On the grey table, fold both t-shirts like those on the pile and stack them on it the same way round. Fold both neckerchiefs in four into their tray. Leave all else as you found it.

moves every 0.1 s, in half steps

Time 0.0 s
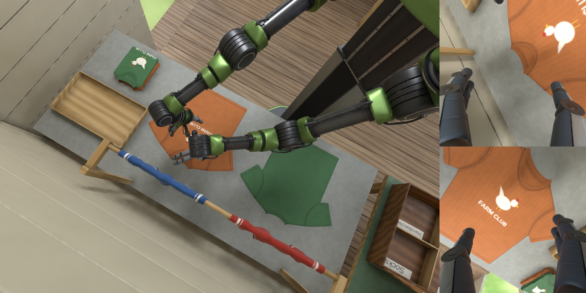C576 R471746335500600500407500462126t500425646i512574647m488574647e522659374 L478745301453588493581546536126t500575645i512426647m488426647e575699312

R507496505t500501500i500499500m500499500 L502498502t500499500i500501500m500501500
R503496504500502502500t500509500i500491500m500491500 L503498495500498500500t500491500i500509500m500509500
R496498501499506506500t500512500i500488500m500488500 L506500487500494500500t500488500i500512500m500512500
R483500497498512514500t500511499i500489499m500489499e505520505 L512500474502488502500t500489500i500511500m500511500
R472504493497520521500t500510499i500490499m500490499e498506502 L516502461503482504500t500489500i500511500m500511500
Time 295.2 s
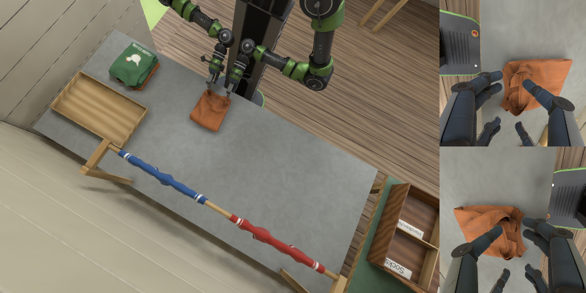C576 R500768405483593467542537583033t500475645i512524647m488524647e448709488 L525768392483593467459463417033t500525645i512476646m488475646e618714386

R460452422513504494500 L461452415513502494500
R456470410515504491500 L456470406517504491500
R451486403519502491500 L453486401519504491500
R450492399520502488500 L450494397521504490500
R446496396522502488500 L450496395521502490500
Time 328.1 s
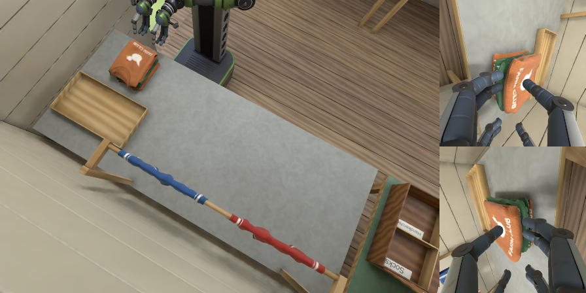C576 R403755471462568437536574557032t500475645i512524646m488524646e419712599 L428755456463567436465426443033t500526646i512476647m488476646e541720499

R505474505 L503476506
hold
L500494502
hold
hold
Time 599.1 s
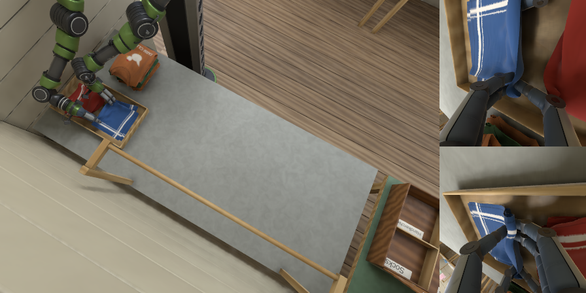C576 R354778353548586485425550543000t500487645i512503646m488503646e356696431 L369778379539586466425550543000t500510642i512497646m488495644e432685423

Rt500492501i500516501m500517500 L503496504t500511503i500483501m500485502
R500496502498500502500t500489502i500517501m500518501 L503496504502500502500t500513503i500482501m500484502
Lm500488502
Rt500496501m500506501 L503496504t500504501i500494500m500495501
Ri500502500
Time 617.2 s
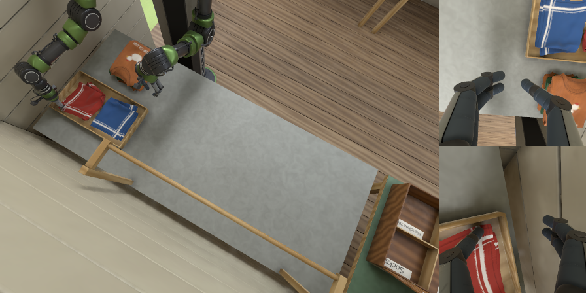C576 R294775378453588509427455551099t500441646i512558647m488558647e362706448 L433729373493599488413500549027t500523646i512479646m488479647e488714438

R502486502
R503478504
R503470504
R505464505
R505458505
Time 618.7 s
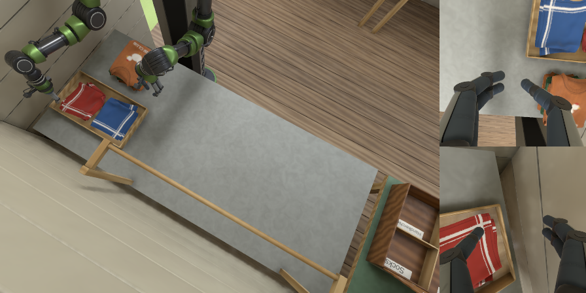C576 R299758379453588509427455551099t500441646i512558647m488558647e366708451 L433729373493599488413500549027t500523646i512479646m488479647e489714438

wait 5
R500498502
hold
hold
R508498499
R515498495
R529498489
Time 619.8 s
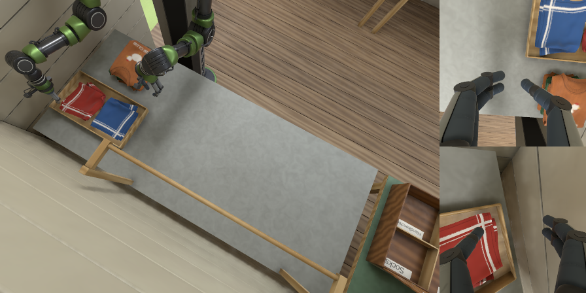C576 R300758379453588509427455551099t500441646i512558647m488558647e367709451 L433729373493599488413500549027t500523646i512479646m488479647e489714438

R538498485
R548500482
R551502479
R553504479
R553504477
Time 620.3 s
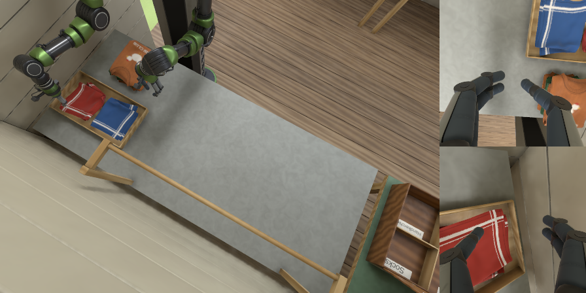C576 R309758375452588509427455551099t500441646i512558647m488558647e370709451 L433729373493599488413500549027t500523646i512479646m488479647e489714438

R553506479
R551506479
R551510479
R549512479
R549520479
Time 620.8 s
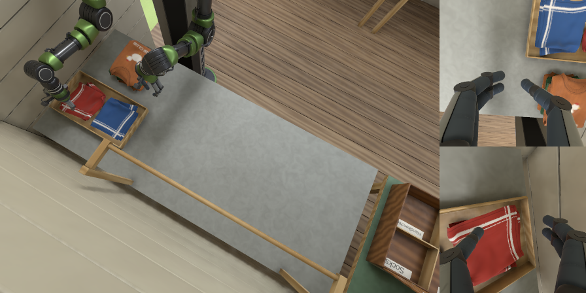C576 R318760371452587509427455551099t500441646i512558647m488558647e373710450 L433729373493599488413500549027t500523646i512479646m488479647e488714438

R547528480
R546534482
R540540485
R534540488
R527540489
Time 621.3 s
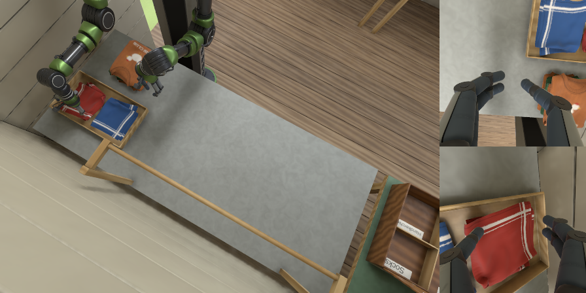C576 R326767367452587509427455551099t500441646i512558647m488558647e375710450 L433729372493599488413500549027t500523646i512479646m488479647e488714438

R521534492
R513528496
hold
hold
R504502501
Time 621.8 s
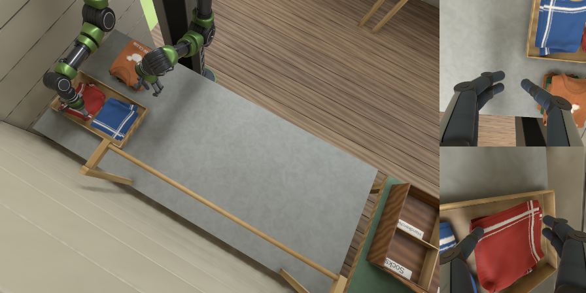C576 R328772366452588509427455551099t500441646i512558647m488558647e376710449 L433729372493599488413500549027t500523646i512479646m488479647e489714438

R502500502
hold
hold
hold
hold
R502502502
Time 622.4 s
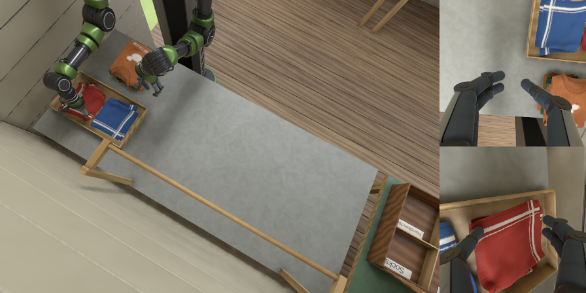C576 R328772366453588509427455551099t500441646i512558647m488558647e376710449 L433729372493599488413500549027t500523646i512479646m488479647e489714438

R504504499
R504508499
R504508499
R504508499
R506508499
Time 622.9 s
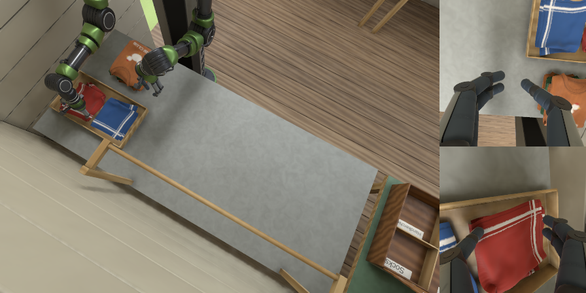C576 R329773366453588509427455551099t500441646i512558647m488558647e376710449 L433729372493599488413500549027t500523646i512479646m488479647e489714438

R506508499
R506508501
R504506501
R502504502
hold
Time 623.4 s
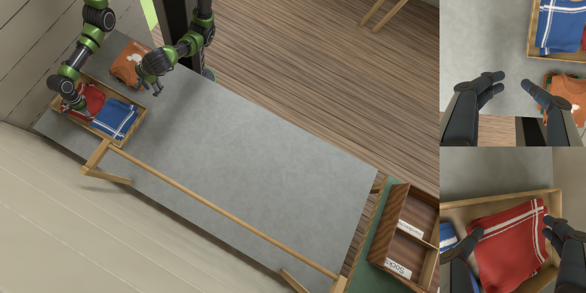C576 R329775365453588509427455551099t500441646i512558647m488558647e376710449 L433729373493599488413500549027t500523646i512479646m488479647e489714438

Rt500499500
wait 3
R500490502t500494499i500505500m500505500 Lt500504500i500496500m500496500
R500480502t500484499i500513500m500512500 Lt500513500i500487500m500487500
R500464502t500483500i500511501m500511501 Lt500520500i500480500m500480500
R500450502t500490500i500510500m500509500 Lt500525500i500475500m500475500
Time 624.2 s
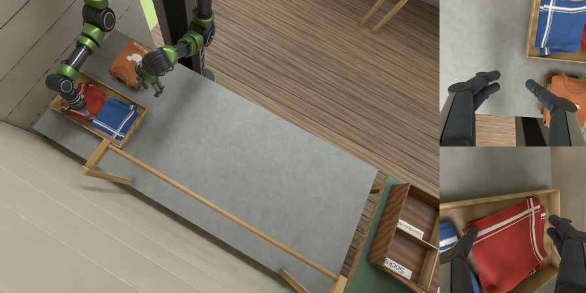C576 R329773365453588509426455551124t500427646i512569647m488568647e376710449 L433729372493599488413500549049t500534646i512468647m488468647e489714438

R500438502500500498500t500497500i500505500m500506500 Lt500526500i500473500m500473500
R501430504499500496500 Lt500527500i500474500m500477500
R499426508495498495500 Lt500525499i500479500m500479500
R498424513492496491500 Li500487500
R495426521490494490500 Li500490499m500489499
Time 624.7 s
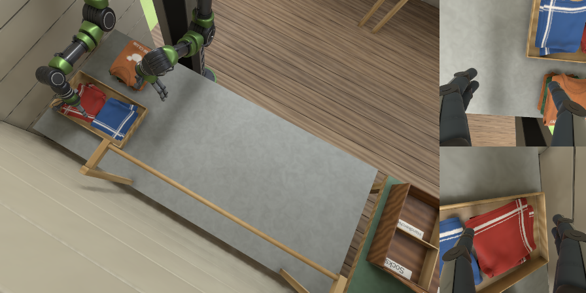C576 R329761366455589507425458551126t500424646i512574647m488575647e376710450 L433729372493599488413500549124t500573646i512432647m488432647e489714438

R495426527490494488500t500501500
R494428534490494488500
R496428535490494488500 Li500499500
R496430537490494488500
R500432538490494488500
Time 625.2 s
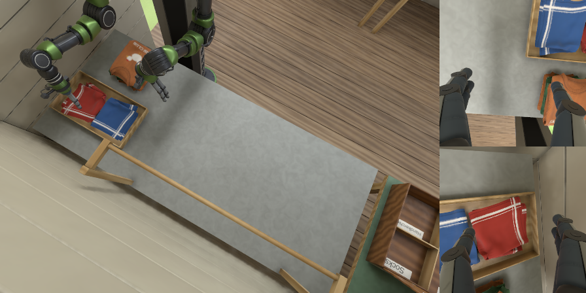C576 R328747371462593498420468550126t500425646i512574647m488574647e375711455 L433729373493599488413500549126t500575645i512426646m488426646e489714438

R503432540490494488500
R505436544490494488500
R505440544490496488500
R507446543492496489500
R506454535492496491500
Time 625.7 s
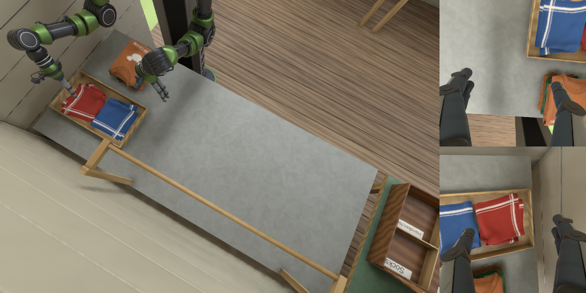C576 R329736378469595491416478549126t500425646i512574647m488574647e375712459 L433729373493599488413500549126t500575645i512426646m488426646e488714438

R507466529495496493500
R505478519
hold
hold
hold
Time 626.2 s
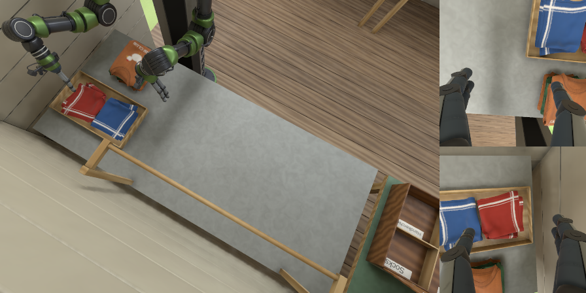C576 R330731382473596488414482548126t500425646i512574647m488574647e375713460 L433729372493599488413500549126t500575645i512426646m488426646e488714438

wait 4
L501500504
hold
hold
L500498502 B497500500
B488500500
B474500500
B460500500
